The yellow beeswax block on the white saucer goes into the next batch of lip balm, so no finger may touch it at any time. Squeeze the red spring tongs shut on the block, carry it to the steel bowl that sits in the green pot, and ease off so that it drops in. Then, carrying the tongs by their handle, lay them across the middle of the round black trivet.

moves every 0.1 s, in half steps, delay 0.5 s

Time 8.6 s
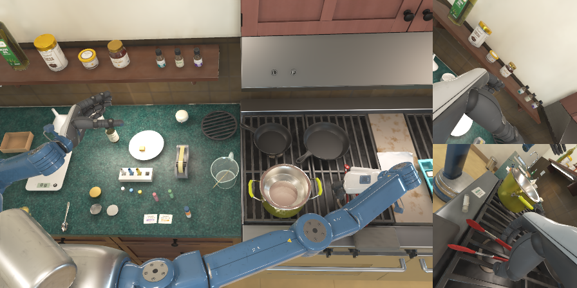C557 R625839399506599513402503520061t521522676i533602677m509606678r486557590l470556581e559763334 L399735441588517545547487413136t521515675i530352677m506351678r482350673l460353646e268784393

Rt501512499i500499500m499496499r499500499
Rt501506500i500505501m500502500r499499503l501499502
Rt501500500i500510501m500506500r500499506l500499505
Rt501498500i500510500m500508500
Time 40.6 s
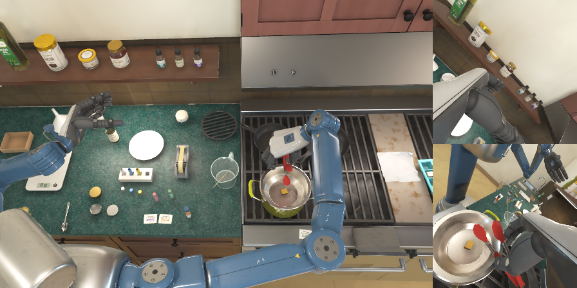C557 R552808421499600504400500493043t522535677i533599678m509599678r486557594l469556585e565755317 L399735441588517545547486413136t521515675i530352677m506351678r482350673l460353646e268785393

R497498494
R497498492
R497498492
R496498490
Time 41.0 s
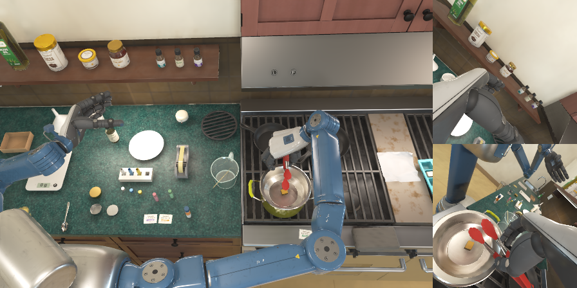C557 R551808420499600503400500493043t522534676i533599678m509599678r486557594l469556585e565754317 L399735441588517545547486413136t521515675i530352677m506351678r482350673l460353646e268785393

R496498490t500500501
hold
R499498496
R499498496t501500500
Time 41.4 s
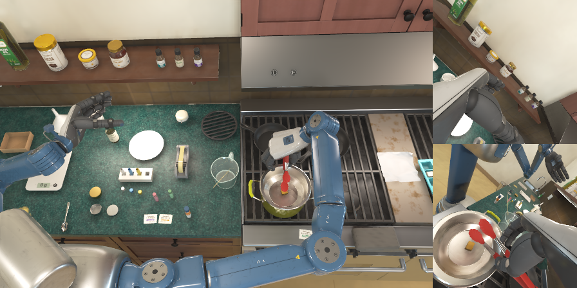C557 R551808419499600504400500493043t521535676i533599678m509599678r486557594l469556585e565754316 L399735441588517545547486413136t521515675i530352677m506351678r482350673l460353646e268785393

hold
hold
hold
Rt502499500
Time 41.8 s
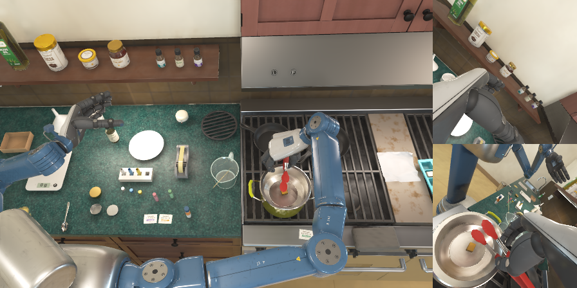C557 R551808418499600504400500493042t520535677i533599678m509599678r486557594l469556585e566754315 L399735441588517545547486413136t521515675i530352677m506351678r482350673l460353646e268785393

R498496498
hold
hold
R497494496
hold
Rt499500500
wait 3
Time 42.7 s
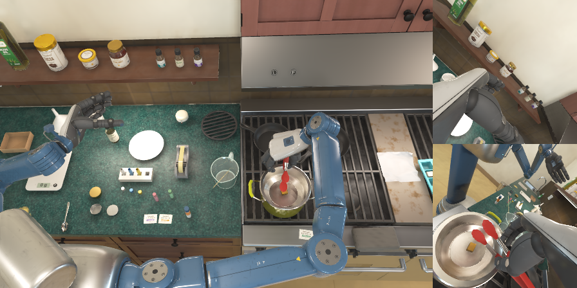C557 R551808418499600503400499493043t522534677i533599678m509599678r486557594l469556585e566754315 L399735441588517545547486413136t521515675i530352677m506351678r482350673l460353646e268785393

hold
hold
hold
hold
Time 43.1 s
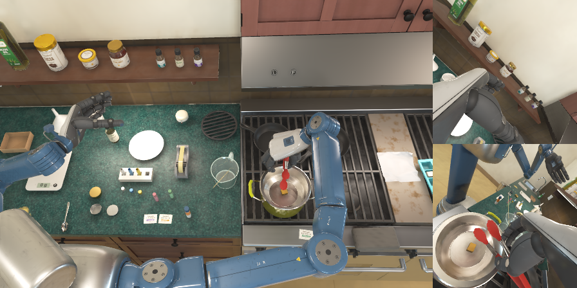C557 R551808418499600503400499493043t522534677i533599678m509599678r486557594l469556585e566754314 L399735441588517545547486413136t521515675i530352677m506351678r482350673l460353646e268785393

R498498498
R496500499
hold
Rt500501500
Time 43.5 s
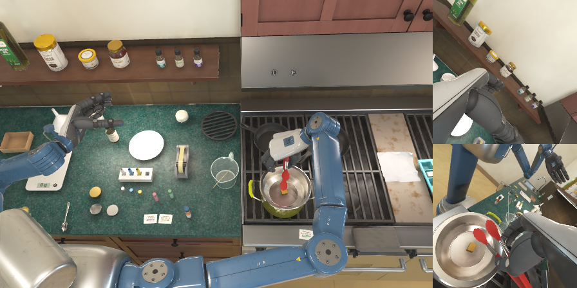C557 R551808418499600503400499493043t521534677i533599678m509599678r486557594l469556585e566754315 L399735441588517545547486413136t521515675i530352677m506351678r482350673l460353646e268785393

hold
R498494498
R496492499
R494492501
R492496503
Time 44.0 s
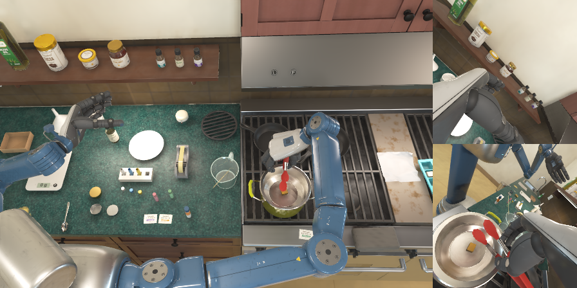C557 R551808418499600503400500493043t521534677i533599678m509599678r486557594l469556585e566754315 L399735441588517545547486413136t521515675i530352677m506351678r482350673l460353646e268785393

R492500503
R494502501t500499500
R496502499
R498502498t499500500
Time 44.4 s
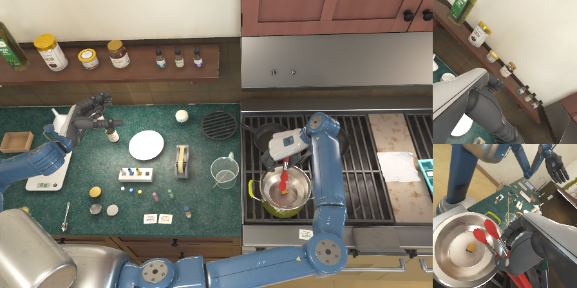C557 R551808418499600504400499493042t522535677i533599678m509599678r486557594l469556585e566754315 L399735441588517545547486413136t521515675i530352677m506351678r482350673l460353646e268785393

hold
hold
hold
hold
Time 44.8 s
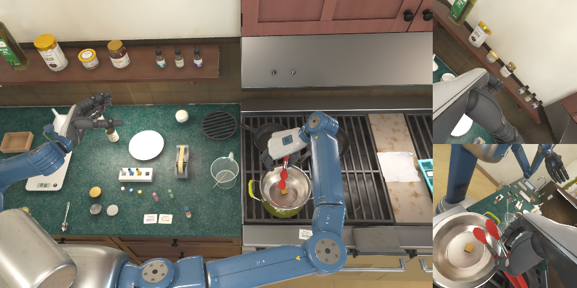C557 R550808419499600504400500493043t522534677i533599678m509599678r486557594l469556585e565754315 L399735441588517545547486413136t521515675i530352677m506351678r482350673l460353646e268785393

hold
Ri500499500m500498500
R498498498t500503500m500499500
Rt500507499i500498500m500497499r500500498l501500498
